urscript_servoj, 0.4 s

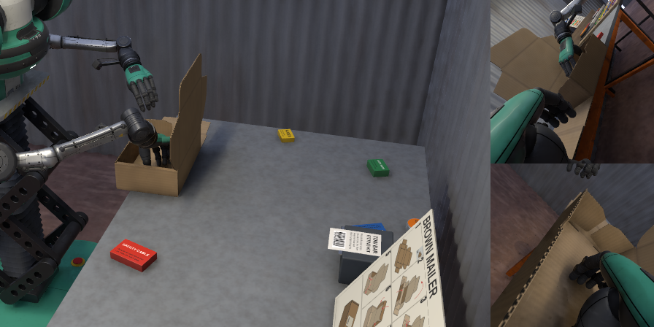R joints 27 26 -40 99 59 -70 -55, 430 -25 797, 14 2 -99, 0 100 2, 71, tips 14 2 124, 20 87 126, 4 89 125, -13 90 122, -27 92 108. L joints -38 23 28 122 98 -63 -93, 296 269 825, 40 -29 -87, -40 80 -45, 60, tips 15 -10 124, 21 -85 126, 4 -85 125, -12 -85 122, -27 -84 111. Torso joints 280. Base. Camera 899 -1416 1727, -14 84 -53, 98 19 4
servoj([0.4775, 0.4520, -0.6932, 1.7321, 1.0350, -1.2189, -0.9549]) # right
rq_move(66) # right
set_thumb([0.014, 0.002, 0.124]) # right
set_index([0.020, 0.087, 0.126]) # right
set_middle([0.004, 0.089, 0.125]) # right
set_ring([-0.013, 0.090, 0.122]) # right
set_little([-0.027, 0.092, 0.108]) # right
servoj([-0.6705, 0.3966, 0.4901, 2.1221, 1.7154, -1.1038, -1.6212]) # left
rq_move(95) # left
set_thumb([0.015, -0.010, 0.124]) # left
set_index([0.021, -0.085, 0.126]) # left
set_middle([0.004, -0.085, 0.125]) # left
set_ring([-0.012, -0.085, 0.122]) # left
set_little([-0.027, -0.084, 0.111]) # left
set_torso([0.280])
set_base([0.000, 0.000, 0.0000])

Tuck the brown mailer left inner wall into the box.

servoj([0.4738, 0.4459, -0.7039, 1.7017, 1.0227, -1.2075, -0.9682]) # right
rq_move(72) # right
set_thumb([0.016, 0.005, 0.125]) # right
set_index([0.021, 0.089, 0.126]) # right
set_middle([0.004, 0.090, 0.125]) # right
servoj([-0.5708, 0.2085, 0.4208, 1.7706, 1.9646, -1.2190, -2.4513]) # left
set_index([0.021, -0.084, 0.126]) # left
set_middle([0.004, -0.084, 0.125]) # left
set_little([-0.028, -0.088, 0.109]) # left
set_torso([0.279])
set_base([0.000, 0.000, -0.0003])
